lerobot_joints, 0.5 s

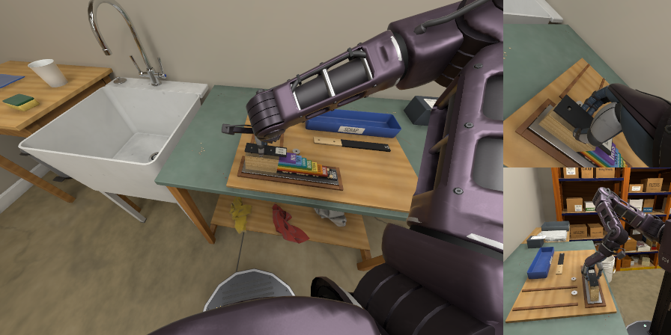R joints 128 33 -127 128 70 -73 115, 458 -106 959, 0 0 -100, 94 -33 0, 29, tips 13 18 104, 20 60 105, 5 60 105, -8 34 52, -17 33 47. Torso joints 590. Base. Camera 125 -15 1304, 61 -11 -78, -18 -98 0
{"j1.pos": 127.9, "j2.pos": 32.8, "j3.pos": -126.5, "j4.pos": 128.0, "j5.pos": 70.3, "j6.pos": -72.9, "j7.pos": 115.0, "grip.pos": 36, "thumb_x.pos": 12.9, "thumb_y.pos": 18.3, "thumb_z.pos": 104.2, "index_x.pos": 20.1, "index_y.pos": 60.0, "index_z.pos": 105.1, "middle_x.pos": 5.2, "middle_y.pos": 60.1, "middle_z.pos": 104.8, "ring_x.pos": -8.2, "ring_y.pos": 33.5, "ring_z.pos": 52.4, "little_x.pos": -17.2, "little_y.pos": 32.9, "little_z.pos": 47.2, "t1.pos": 589.6, "forward.pos": 0.0, "left.pos": 0.0, "turn_left.pos": 0.0}

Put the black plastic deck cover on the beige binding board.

{"j1.pos": 129.8, "j2.pos": 33.4, "j3.pos": -125.3, "j4.pos": 127.5, "j5.pos": 73.0, "j6.pos": -73.5, "j7.pos": 112.7, "grip.pos": 18, "thumb_x.pos": 14.4, "thumb_y.pos": 33.7, "thumb_z.pos": 100.4, "index_x.pos": 19.1, "index_y.pos": 51.3, "index_z.pos": 102.9, "middle_x.pos": 5.0, "middle_y.pos": 53.4, "middle_z.pos": 102.9, "ring_x.pos": -8.1, "ring_y.pos": 33.4, "ring_z.pos": 49.5, "little_x.pos": -17.5, "little_y.pos": 32.9, "little_z.pos": 43.7, "t1.pos": 589.6, "forward.pos": 0.0, "left.pos": 0.1, "turn_left.pos": 0.0}
